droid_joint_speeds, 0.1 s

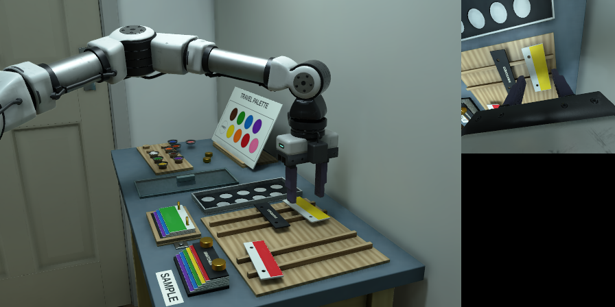R joints -41 102 100 85 77 81 -140, 819 -8 52, 0 1 -100, 99 13 0, 53. Torso joints 572. Base. Camera 460 -749 407, 26 91 -31, 96 -28 -2

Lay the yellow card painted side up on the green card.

[0.00, 0.00, 0.00, 0.00, 0.00, 0.00, 0.00, 0.52, 0.000, 0.000, 0.000, 0.00]
